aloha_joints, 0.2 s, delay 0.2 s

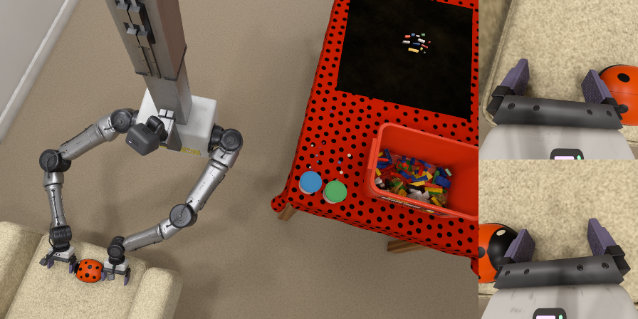R joints 59 55 -72 81 42 -37 -136, 690 -414 457, 77 0 -64, -1 -100 -1, 92. L joints 75 -16 -99 43 -149 59 83, 692 -160 456, 77 0 -64, 1 -100 1, 92. Torso joints 48. Base. Camera 593 330 2187, -32 -3 -95, -20 98 4
[1.303, -0.282, -1.732, 0.748, -2.594, 1.028, 1.454, 0.98, 1.037, 0.953, -1.258, 1.411, 0.730, -0.643, -2.372, 0.98, 0.048, 0.000, 0.000, 0.000]

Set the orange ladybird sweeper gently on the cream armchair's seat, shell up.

[1.306, -0.270, -1.734, 0.783, -2.594, 1.043, 1.458, 1.00, 1.039, 0.956, -1.261, 1.419, 0.740, -0.643, -2.379, 1.00, 0.047, 0.000, 0.000, 0.000]
